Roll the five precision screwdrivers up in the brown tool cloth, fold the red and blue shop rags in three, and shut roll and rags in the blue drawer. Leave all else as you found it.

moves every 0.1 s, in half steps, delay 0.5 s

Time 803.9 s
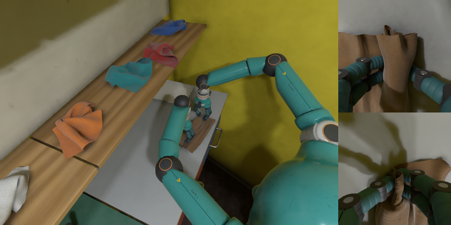C545 R528705441501600499585499448001t500492646i512510647m488511648e596620427 L501705405501600499422502563025t500523645i512481646m488480646e487653333

R500488500 L500488498m500505499
R500488500 L500490500t500494498
R500490500 L500492500t500493498i500506498m500505499
R500492500 L500494500t500492497m500506498
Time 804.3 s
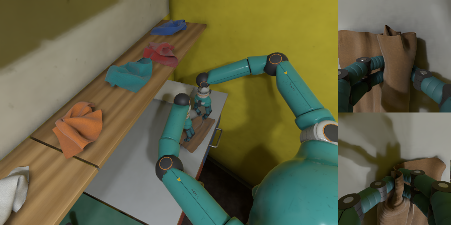C545 R528702441501600500585499448001t500492646i512510647m488511648e596619427 L501702406501600499422501563025t500523645i512481646m488481646e487651333

L500496500t500493498i500506499
Lt500496499i500504499m500504499
Lt500497500
Lt500497500i500503500m500503500
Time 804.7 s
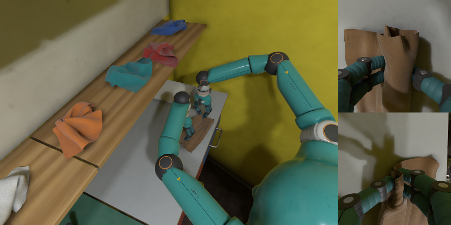C545 R528699441501600500585499448001t500492646i512510647m488511648e597618427 L501700406501600499422502563024t500523645i512481646m488482646e487650333

Lm500503500
Lt500497500i500503500m500503500
Lm500503500
Lt500497499i500503499
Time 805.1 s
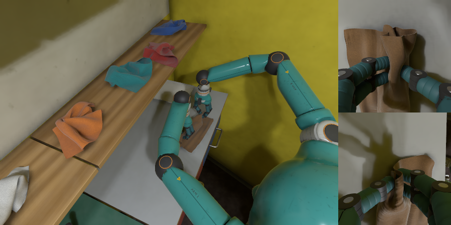C545 R528698441501600500585499448001t500492646i512510647m488511648e597617427 L501699406501600499422502563009t500514643i512488645m488488644e487649333

Lt500497499i500504499m500503499
Lm500503499
Lt500497499
hold
